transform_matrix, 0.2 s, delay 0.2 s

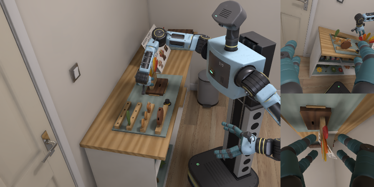R 428 -338 200, -30 -71 -64, 90 -44 7, 40, tips 19 -28 131, 19 28 131, -19 28 131, -19 -28 131. L 340 395 321, 63 -74 -23, -66 -67 35, 112, tips 19 66 131, 19 -66 131, -19 -66 131, -19 66 131. Base. Camera 824 1017 1125, -20 -79 -58, -94 32 -10
right matrix: 0.331 0.896 -0.295 0.428 0.550 -0.437 -0.712 -0.338 -0.767 0.073 -0.637 0.200; gripper: 0.040; thumb: 0.019 -0.028 0.131; index: 0.019 0.028 0.131; middle: -0.019 0.028 0.131; ring: -0.019 -0.028 0.131
left matrix: 0.409 -0.659 0.631 0.340 0.067 -0.668 -0.741 0.395 0.910 0.346 -0.229 0.321; gripper: 0.112; thumb: 0.019 0.066 0.131; index: 0.019 -0.066 0.131; middle: -0.019 -0.066 0.131; ring: -0.019 0.066 0.131
base: 0.000 0.000 0.000

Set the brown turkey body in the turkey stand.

right matrix: 0.483 0.870 -0.102 0.457 0.722 -0.462 -0.515 -0.259 -0.495 0.175 -0.851 0.240; thumb: 0.019 -0.029 0.131; middle: -0.019 0.028 0.132
left matrix: 0.408 -0.659 0.631 0.340 0.067 -0.668 -0.741 0.395 0.910 0.344 -0.229 0.321
